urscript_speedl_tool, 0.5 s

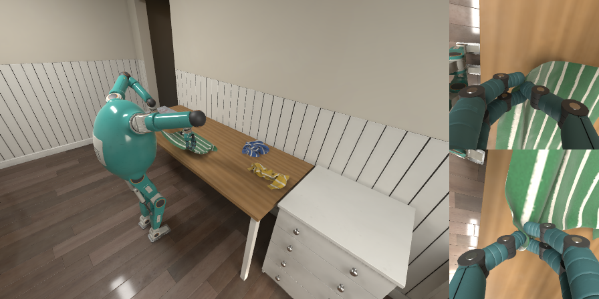R -217 752 1229, 12 99 12, 45 -16 88, 0, tips 0 -6 144, 12 7 145, -12 7 146. L -565 751 1581, 13 98 12, 62 -17 76, 0, tips 0 4 143, 12 -8 146, -12 -3 143. Base. Camera 1666, 2 52 85, 100 -5 0

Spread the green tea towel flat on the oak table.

speedl(in_tool([0.014, -0.045, 0.063, 0.03, 0.01, -0.01]), a=5) # right
rq_move(255) # right
set_thumb([0.000, 0.000, 0.000]) # right
set_index([0.000, 0.000, 0.000]) # right
set_middle([0.000, 0.000, 0.000]) # right
speedl(in_tool([0.004, -0.046, 0.062, 0.03, 0.01, -0.05]), a=5) # left
rq_move(255) # left
set_thumb([0.000, 0.000, 0.000]) # left
set_index([0.000, 0.000, 0.000]) # left
set_middle([0.000, 0.000, 0.000]) # left
set_base([0.000, 0.000, 0.000])
